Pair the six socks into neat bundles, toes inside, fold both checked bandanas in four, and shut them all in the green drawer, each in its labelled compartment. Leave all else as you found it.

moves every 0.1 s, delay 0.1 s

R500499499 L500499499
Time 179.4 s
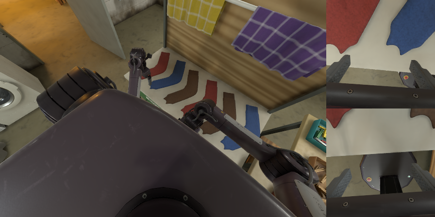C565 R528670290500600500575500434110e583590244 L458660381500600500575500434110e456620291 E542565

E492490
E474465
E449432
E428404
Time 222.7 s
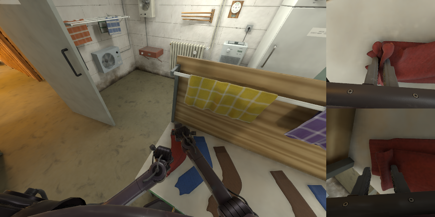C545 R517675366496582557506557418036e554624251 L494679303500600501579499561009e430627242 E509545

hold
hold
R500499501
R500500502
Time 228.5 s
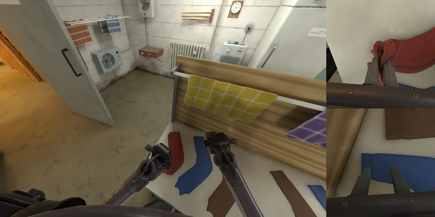C545 R566658332520590539511538408036e571625224 L495663301505600508564491577008e426626237 E509545

R519500485 L510490512502491498500
R519499486 L510491513502491497500
R519499486 L510493514502491497500
R518499485 L510495516502490497500
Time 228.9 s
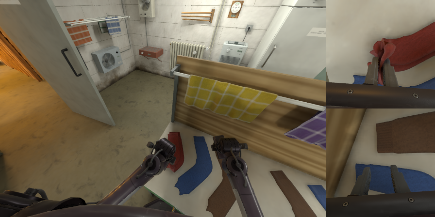C545 R575657326520590539511538408036e566625216 L500659307507599512552487584008e430627243 E509545

R518499485 L510496516502489497500
R518500485 L509498516501489498500
R516500487 L508500517501489498500
R513499490 L508502518501489497500
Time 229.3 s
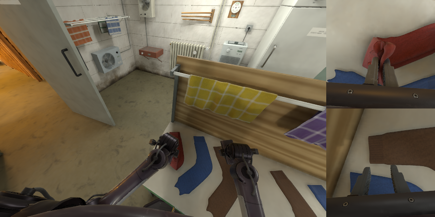C545 R583658320520590539511538408036e558625211 L505658315508599515537483591008e434627249 E509545

R508499493 L507505519501489497500
R504499495 L506507519500489498500
L505510519499489498500
L505511519499489498500
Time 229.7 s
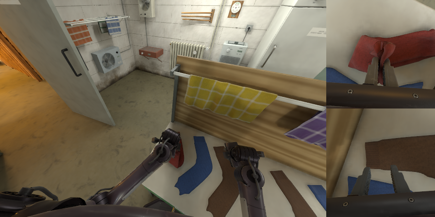C545 R586658317520590539511538408036e553626210 L508661324509598516521482596008e439627253 E509545

L505513518500490498500
L504514517500491498500
L503515515500491498500
L502517513500491498500
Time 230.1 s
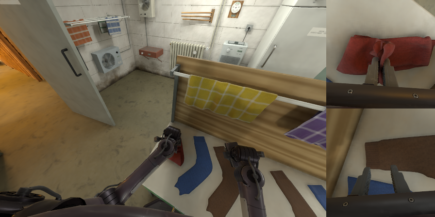C545 R586658317520590539511538408036e553626209 L510667332509598516506483598008e446626256 E509545

L502516511500493499497
L501514509500494499500
L500510507500495499500
L500507504500497499500
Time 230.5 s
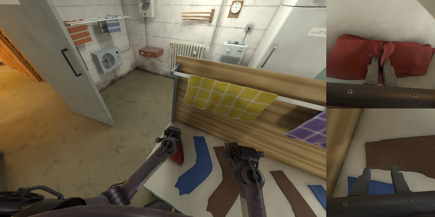C545 R586658317520590539511538408036e553625209 L511674337509598517495484599008e450625257 E509545

hold
hold
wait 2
L499500500
R498499500 L498500500
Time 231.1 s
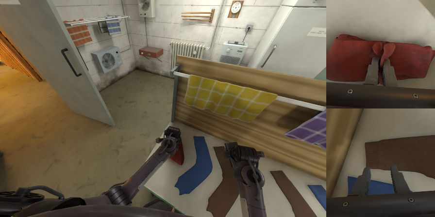C545 R586658317520590539511538408036e553626209 L511676337509598517494484598008e452625257 E509545

hold
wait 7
L498500499500499500527
hold
L499499500
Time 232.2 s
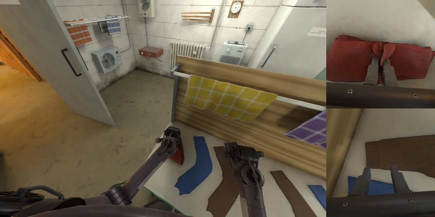C545 R586658317520590539511538408036e553626209 L511676338509598517494484598008e452625257 E509545

hold
hold
hold
hold
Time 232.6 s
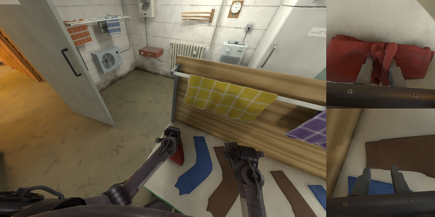C545 R586658317520590539511538408036e553625209 L511676338509598517493484598034e452625257 E509545

hold
L499498499
hold
L499499499
hold
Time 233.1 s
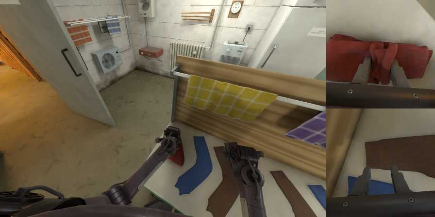C545 R586658317520590539511538408036e554625209 L511675338509598517493484598035e452625257 E509545

hold
R498499500 L499495499
R496499501 L499490498500501500500
R494499503 L499484498
R493499505 L498479497500501500500
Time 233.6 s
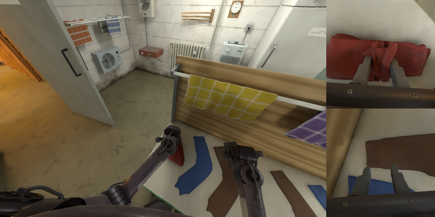C545 R585658318520590539511538408036e554625209 L511673337509598517494484599035e451625258 E509545

R489500507 L494476496500502500500
R486500509 L488477495500504500500
R483499512500499500500 L481482494500507501500
R481499514 L475487493500510502500
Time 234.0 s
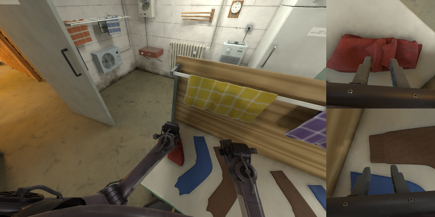C545 R580658322520590539511538408036e559625211 L507663336509598516499484599035e447625258 E509545

R479501515 L471492493501511502500
R478501515 L468495492501512503500
R478500515 L468496491500513503500
R478500515 L469496491500513503500
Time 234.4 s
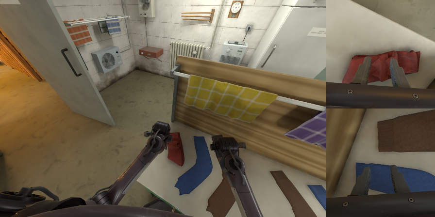C545 R571658329520590539511537408036e567625217 L495660332508598516517483597035e441627253 E509545

R480501515 L470497490501514502500
R481501514 L472498489501514502500e495502477
R481500513 L474499488501514503500e497501478
R482500513 L476499488501514503500e496500480
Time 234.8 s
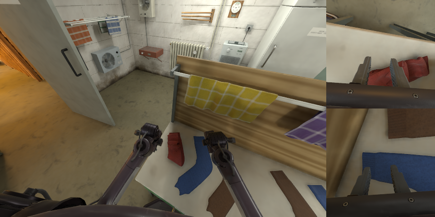C545 R563659335520590539511537408036e571625226 L482658328508598515537483591035e437627244 E509545

R483500513 L477500487501515503500
R483501513 L477500487501515502500
R484501511 L479500489501513502500
R487500509 L483500491501511502500
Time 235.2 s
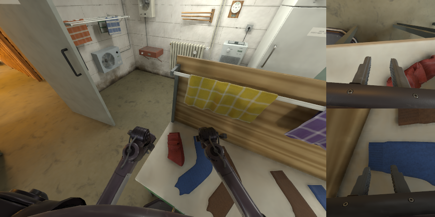C545 R555660341520590539511537408036e572624234 L472658323508598515557483580035e436627234 E509545

R491500506 L488499493501508502500
R494500504 L492499495500504501500
L496499497500502500500
L499500498
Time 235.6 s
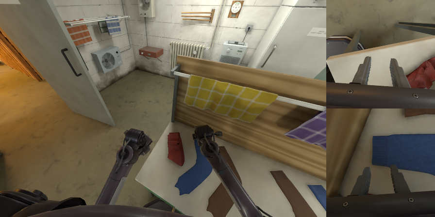C545 R552660344520590539511538408036e571624238 L468658320508599515566483574035e436626229 E509545

hold
hold
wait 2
L501499500
hold
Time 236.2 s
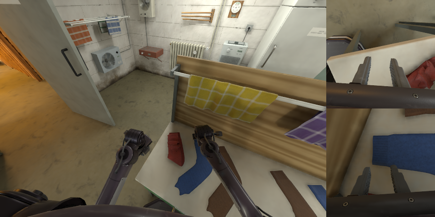C545 R552660344520590539512538408036e571624238 L467659320508599515566483573035e436626228 E509545

hold
hold
hold
Re503499501
hold
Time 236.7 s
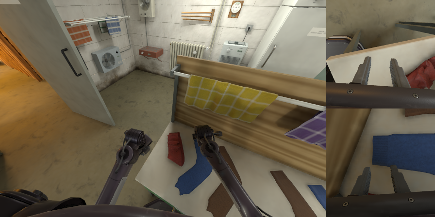C545 R552660344520590539512538408036e571624238 L468658321508599515566483573035e436626228 E509545

hold
R496499501499500501506e499499506
R491500503498500501500e495499510
R487500505497501502500
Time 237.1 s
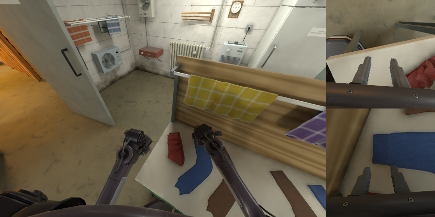C545 R551660345519590538511537408036e572623239 L468658321508599515566483573035e436626228 E509545

R480501508496500503500
R476501511495500503500
R473502512494500503500
R472501513494500503500
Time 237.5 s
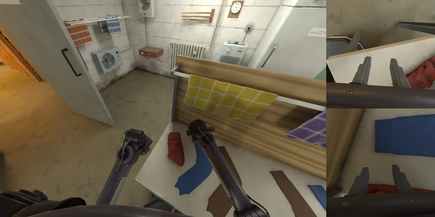C545 R542661349516594532509531405042e565624246 L468659321508599515566483573035e436626228 E509545

R472501512493500503500
R472502511493500504500
R472503511493501504500
R473506510492501504500
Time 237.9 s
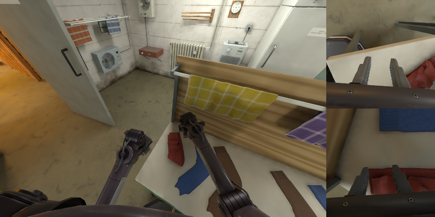C545 R530662354511597521508521402042e555621256 L468659320508599515566483573035e436626228 E509545

R474509509491500505500
R477511507491500505500
R481510505492500505500
R487508502495500504500
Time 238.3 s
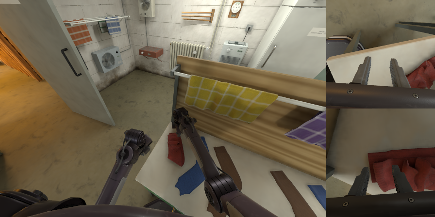C545 R519667358505600507506507400042e544616266 L468659320508599515566483573035e436626228 E509545

R492505500497500502500
R497502499498500501500
hold
hold
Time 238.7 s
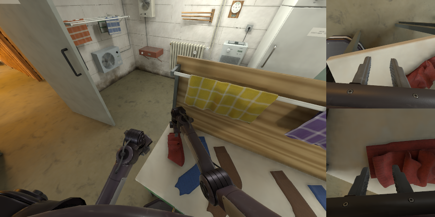C545 R516669359501600502506502400042e540613270 L468659320508599515566483573035e436626228 E509545

R500499499
hold
R500501499
R501503500
R501505500499500500500
R500508500498500500500
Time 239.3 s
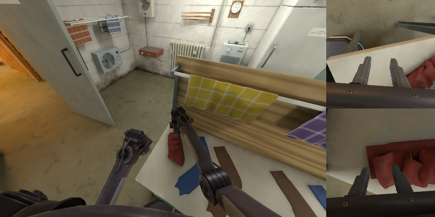C545 R516670359501600502506502400042e540612270 L468659320508599515566483573035e436626228 E509545

R499511500498499501500e501493510
R499512500498499501500
R500511500498500501500
R500509499
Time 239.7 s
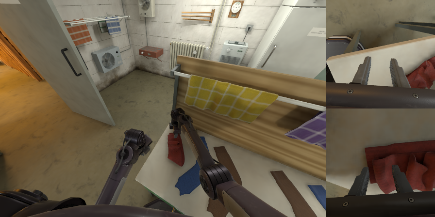C545 R515674359501600499507499400042e540610273 L468659320508599515566483573035e436626228 E509545

R500506499499500500500
R500503499
R500501499
hold
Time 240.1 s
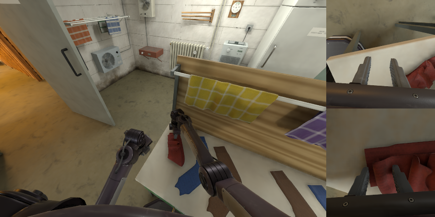C545 R515678360501600497507497400042e540608275 L468658320508599515566483573035e436626228 E509545

hold
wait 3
R502499498
hold
hold
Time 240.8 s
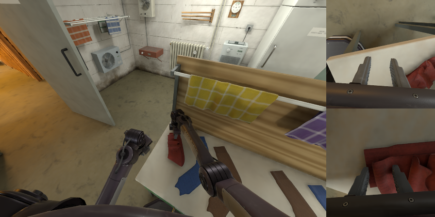C545 R515678359501600497507497400042e540609275 L468658320508599515566483573035e436626228 E509545

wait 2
R500500499
R500501499
R501501499
R501501499
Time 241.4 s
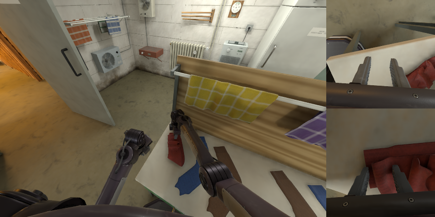C545 R515678359501600497507497400042e540608275 L468658320508599515566483573035e436626228 E509545

hold
R500500498
R500501498
hold
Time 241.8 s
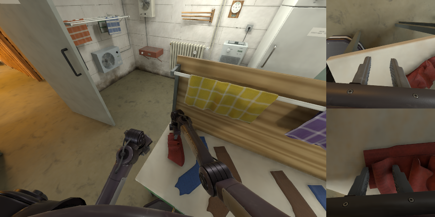C545 R515679359501600497507497400042e540608275 L468658320508599515566483573035e436626228 E509545

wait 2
R501500498500500500493
R501500496
R501501495
R501500495
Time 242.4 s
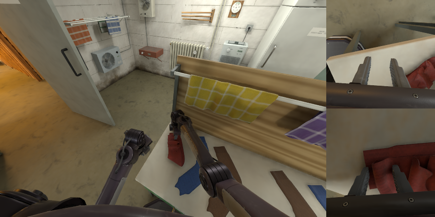C545 R515679359501600497507497400042e540609274 L468659320508599515566483573035e436626228 E509545

R501500495
R501501495500500500493
R501501495
R501500495500500500493
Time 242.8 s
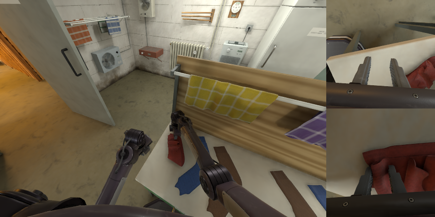C545 R515679358501600497507497400028e540610273 L468658320508599515566483573035e436626228 E509545

R501501496
R501502497500500500493
hold
R501502499500500500494
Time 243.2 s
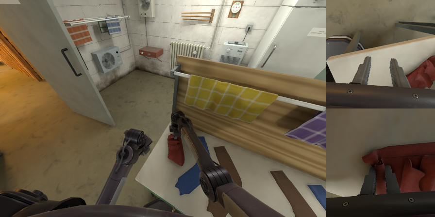C545 R515679357501600497507497400015e540611272 L468658320508599515566483573035e436626228 E509545

hold
R501502499500500500497
hold
R501502498500500500497
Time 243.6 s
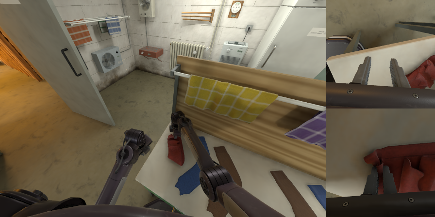C545 R515679357501600497507497400008e540611272 L468659320508599515566483573035e437626228 E509545

hold
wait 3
R501500498 L500499500500501501500
R501497497501500500500 L500500501500502501500
R501493497503500501500 L499500503500503500500
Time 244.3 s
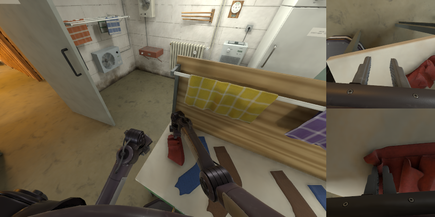C545 R515679357501600497507497400006e540611272 L468658320508599515566483573035e436626229 E509545

R501489497504500501500 L499499504501505500500
R501484496504501500500 L498499506501506501500
R500482495504501500500 L497499507501507502500
R500483494505501501500 L498499508501507501500
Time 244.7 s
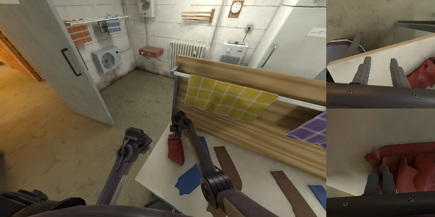C545 R516675355500600502507502400006e541614267 L467659323508599515571484568035e438627230 E509545

R500485493506501501500 L498499508501507501500
R500486490506501500500 L498499508501507501500
R500487488505501500500 L498499507501507501500
R500488487505501500500 L497500507500507501500
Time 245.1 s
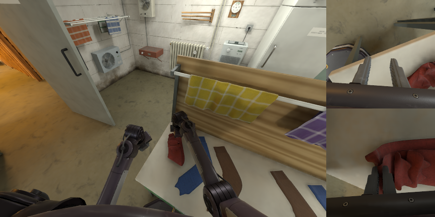C545 R515668352499599510505510401006e543619260 L466658327508598515579484560035e440627233 E509545

R500489486506502500500 L497500507500506502500
R500491486506502500500 L498499507501506502500
R500494486506501500500 L498499507501507501500
R500496485506501500500 L498499507501507501500
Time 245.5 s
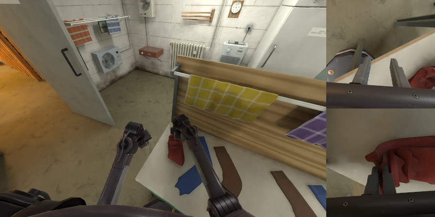C545 R515663347500598519503519402006e546623252 L465659330507599515585486551035e442627236 E509545

R500498483506502500500 L498499507501506501500
R499499483506502500500 L497500506501506501500
R499500483506501500500 L498499506501506501500
R500501483506501500500 L498499507501506501500
